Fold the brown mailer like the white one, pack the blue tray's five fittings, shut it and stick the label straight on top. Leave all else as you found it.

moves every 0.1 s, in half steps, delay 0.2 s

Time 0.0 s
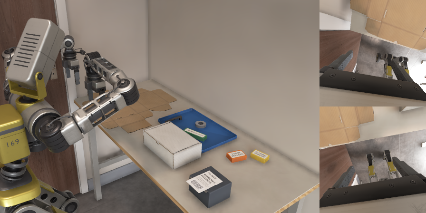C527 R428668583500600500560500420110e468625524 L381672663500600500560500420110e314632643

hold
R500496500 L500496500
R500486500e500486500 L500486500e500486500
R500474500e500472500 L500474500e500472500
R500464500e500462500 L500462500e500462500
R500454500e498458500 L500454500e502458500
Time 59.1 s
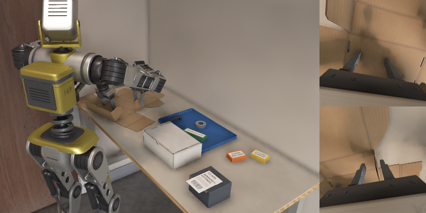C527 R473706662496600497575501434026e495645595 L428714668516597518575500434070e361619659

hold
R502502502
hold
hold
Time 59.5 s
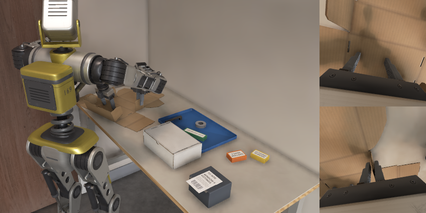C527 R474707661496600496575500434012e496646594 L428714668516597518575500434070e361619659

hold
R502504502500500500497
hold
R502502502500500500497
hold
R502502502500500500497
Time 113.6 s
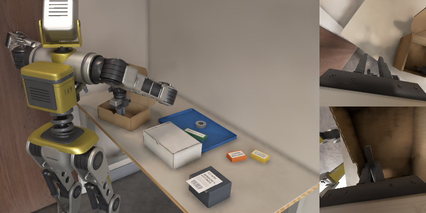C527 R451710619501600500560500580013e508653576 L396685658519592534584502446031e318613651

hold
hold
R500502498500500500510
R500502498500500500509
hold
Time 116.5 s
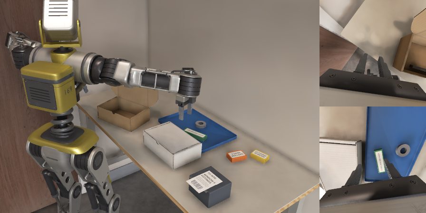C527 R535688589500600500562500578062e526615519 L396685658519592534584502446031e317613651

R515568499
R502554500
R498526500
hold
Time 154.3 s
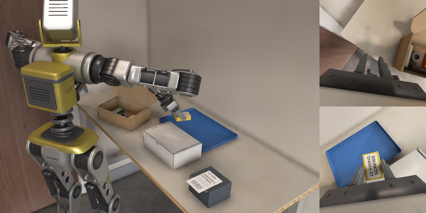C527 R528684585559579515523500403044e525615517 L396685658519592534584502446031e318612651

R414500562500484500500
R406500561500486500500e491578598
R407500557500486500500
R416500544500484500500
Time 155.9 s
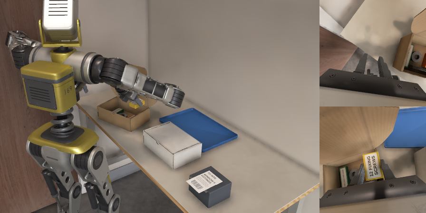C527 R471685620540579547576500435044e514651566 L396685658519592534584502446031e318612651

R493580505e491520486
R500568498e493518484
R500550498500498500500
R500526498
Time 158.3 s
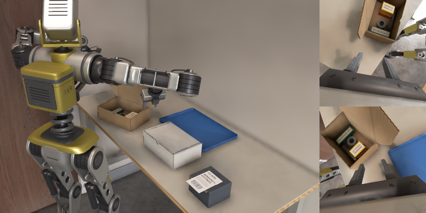C527 R489682606479585548592500539045e525614516 L413672671533591473444496417058e329608656

R544456507497442504500 L563506562
R546454525504450509496 L569510561
R541456549511466516500 L571508541
R528462575517484526497 L569508502502500500500
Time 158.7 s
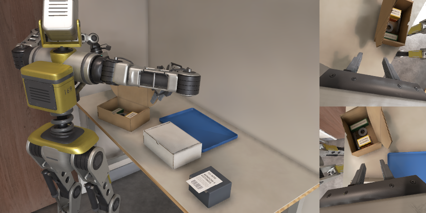C527 R497672605460585533568503573037e525612515 L426672683532590471440496420058e346610660

R500474584519496526500 L551508482e541498498
R461494574516502522500 L525504489
R433506562513502517500 L505500497
R423510558511502515500 L498500500
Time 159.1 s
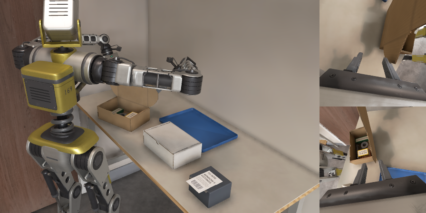C527 R501665621442572538559504581034e528617527 L439674683531591472440496420058e361613660

R422510556511502515500e502522543
R422510556511502515500e500518549
R436508544510502512500e498520540
R469502522
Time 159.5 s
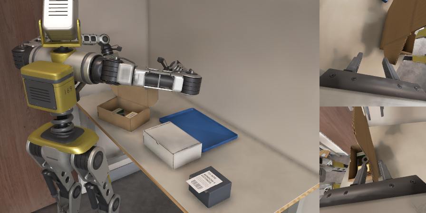C527 R484668634435561545559504581034e529622537 L439674683532591472440496420058e362612660

hold
hold
hold
hold
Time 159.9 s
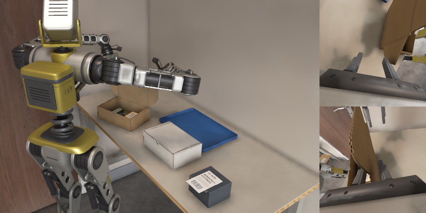C527 R478668638433557547560504580034e529625543 L439674683532591472440496420058e362612660

R500500498500500500466 L495500493
L489500484498498500500
L482500476495498493500
L482500470491498486500
L484500460484498480500
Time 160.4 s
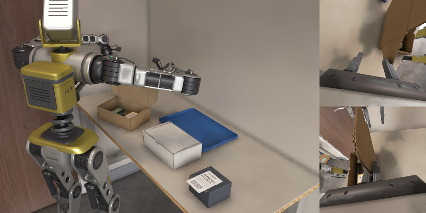C527 R478668638433557547560504580003e529624542 L437674682532590472441496420058e359612660

L489500451480500476500
L501500445481500474500
L513502444481500474500e465530493
L525502444479500473500e481530494
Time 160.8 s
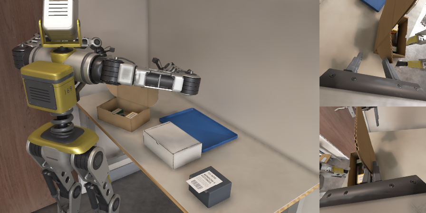C527 R478668638432557546558504581003e529625543 L434674674545582463441496419058e347617660

L533502449481498474490
L536500462486498479500
L537500477489498484493
L538502485
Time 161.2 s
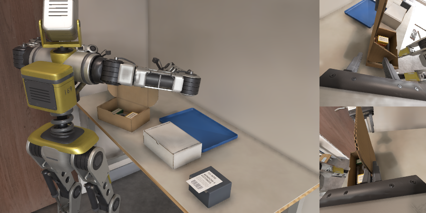C527 R478668638432557546559504581003e529625542 L438674661560565452441496420049e341624658

R498500502 L534502493498500498489
L527500495
L523500498500500500488
L518502504
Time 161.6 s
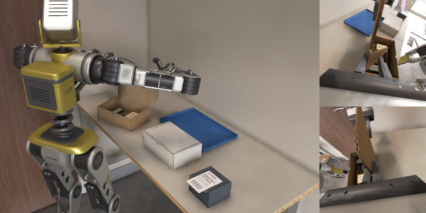C527 R478668638433557547560504580003e529625542 L446674658564557450441496420031e345628658

L511502504500500500491
hold
R498500500500498500521 L500500500500498500495
L498500498500498500490
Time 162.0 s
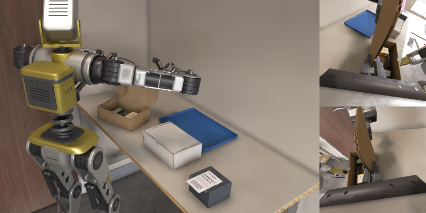C527 R478668638433557547560504580003e529625542 L450674658564557449440496420010e349629658

hold
hold
R505498497
R533478478
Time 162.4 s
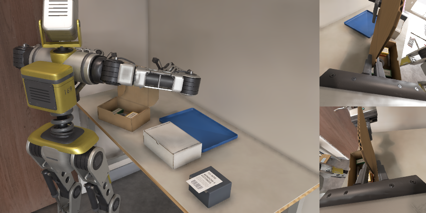C527 R478668638433557547559504580024e529625543 L450674658565557449441496420007e349629658

R565458460498500500500
R581454461495498493500
R584464478489498485534
R584492509478498469500
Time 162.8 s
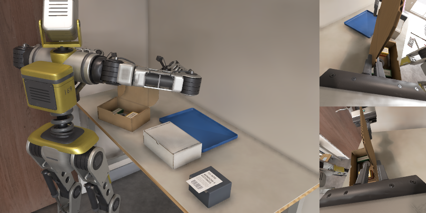C527 R485663633433558547559504580024e529622537 L450674658565557449441496420007e349629658

R578524530466496454500e503490578
R550564526465498450500
R520588510470500457500
R504564501483500474500
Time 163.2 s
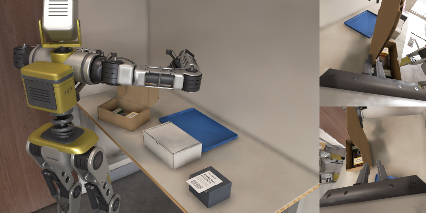C527 R503661633447577534558504581024e529619542 L450674658565557450441496420007e349629658

R500524500
R500504500
hold
hold
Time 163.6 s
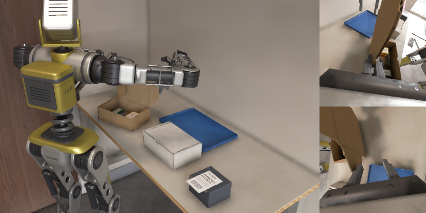C527 R506674635464591522559504581058e529620550 L450674658565557449441496420007e349629658

hold
R485500481505498507500
R471500462509498514500
R463500460514498521500
R455500469517500526500
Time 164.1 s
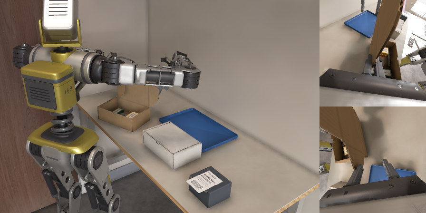C527 R503674632460589524558504581058e529620548 L450674658565557449441496420007e349629658

R449500482517500526500
R442500493517500528500
R440500504519500528500
R442500513519500526491
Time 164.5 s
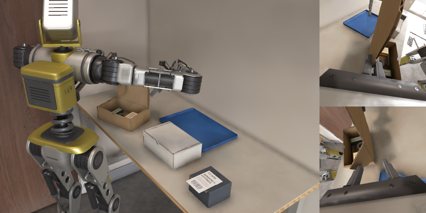C527 R493674626445576535558504582057e529621537 L450674657564557448439496421007e349629658

R453502521514500521500
R464502527511502516489
R474500529506502509500e500508529
R482500529502500502490e501506527
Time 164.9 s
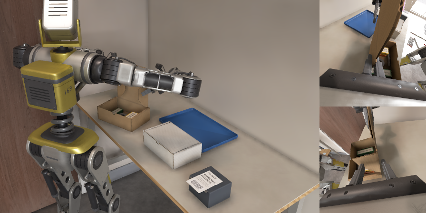C527 R482674630433560544557504582042e529624535 L449674658564557449441496420007e349629658

R489500526e499508526
R492502521500500500488
R496502518
R500500512500500500490
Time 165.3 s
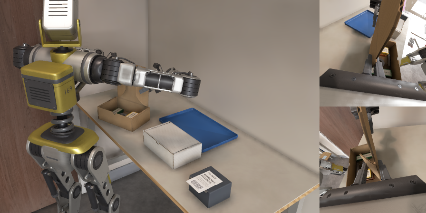C527 R479674635432557545558504582021e528626541 L449674658564557450441496420007e349629658

R501500506
R498500500500500500495
R498500498500502500495 L500500498500498500500
R498500500500502500500 L496500497500496500519
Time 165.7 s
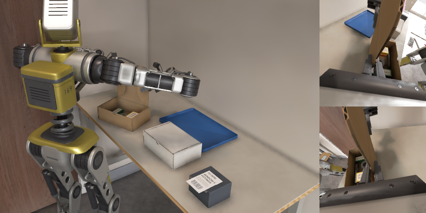C527 R478674637432557545557504582009e528627543 L450674658564557450441496420007e349629658

L482500496
L469500500500498500536
L462500509501498504500
L458496518505498507509e467478500
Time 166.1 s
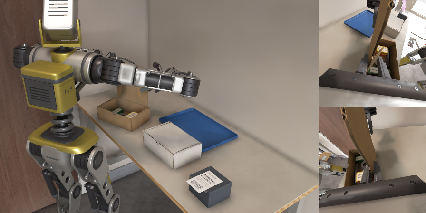C527 R478674637431557545557504582008e528627543 L447674657565557450441496419040e347628658

L454482538505500507500e473472501
L461468553505502507510e487472502
L496454560508500510500e528462512
L535444560513500515500
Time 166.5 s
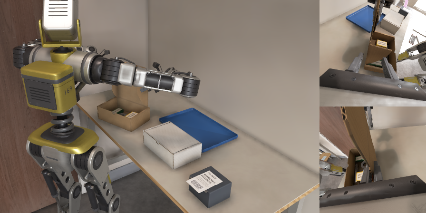C527 R478674637432557545557504582008e528627543 L438671663563562452442496419064e340625658

L556438556515502519500
L560440547516500520500
L566450509516500520500
L573460472516500520500
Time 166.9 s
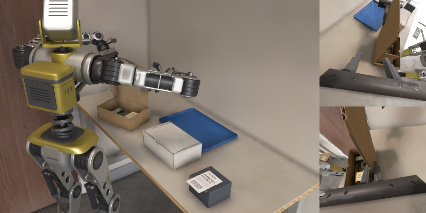C527 R478674637432557545558504582008e528627543 L445659676554573458442497419064e352615660

L578466448516500520500e573444482
L579466440517500518500
L576468438515500517500
L568472444513500517500
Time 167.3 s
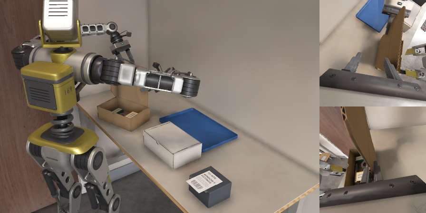C527 R478674637432557545558504582008e528627543 L461650669542585468442499419064e370604658

L542484465508500510500
hold
hold
hold
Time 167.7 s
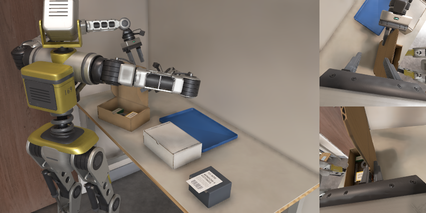C527 R478674637432557545558504582008e528627543 L473645660534591476442500418064e386597651

L489498484500504500500
L477498471
L472504466500502498500e458484514
L471512462
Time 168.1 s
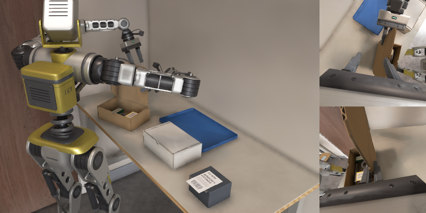C527 R478674637432557545558504582008e528627543 L471645657534591475441500419064e384597651

L471524462
L473536464
L479546473
L485552481
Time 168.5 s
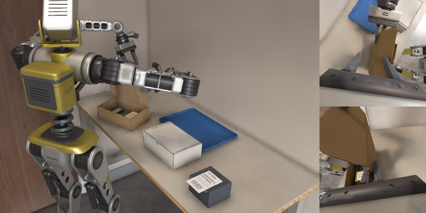C527 R477674637432558545557503582008e528627543 L465647650535590475441501419064e375594654

L490550490500502502500e497512504
L495544495e500512502
R502500500500504500500 L498526500
R503498496500506500519 L498514500
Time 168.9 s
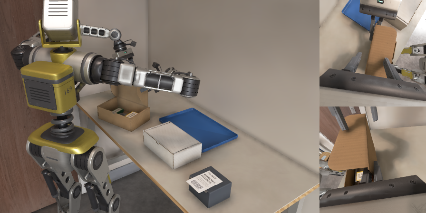C527 R478674637432557545557504582008e528627543 L463657646534590474440500420064e372597656

R507498485
R512500472498502500525
R521500467496502497500
R528498463495500495510
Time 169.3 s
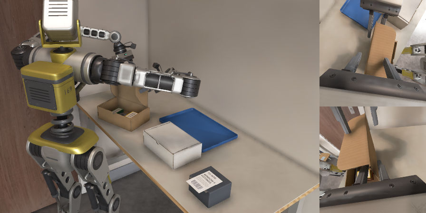C527 R479674635433558547559503581041e528626541 L462658646534590474440500420064e372598656

R539496447494500491500
R542498431491500486460 L498506502
R514516419483498474460 L490514490497500504500
R478536418476498465460 L482526478493500507492
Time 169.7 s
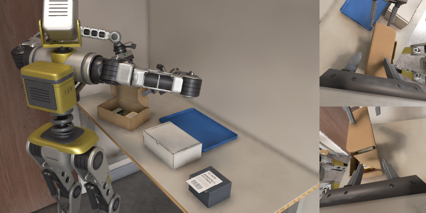C527 R486673624437563545560503580054e528622532 L462659646534590474440499420064e372598656

R453558440473498460500 L479530473490500508500
R445572467475498460500 L479530473490500508487
R453574491482500470500 L487522485
R467566504489502484500e503532558
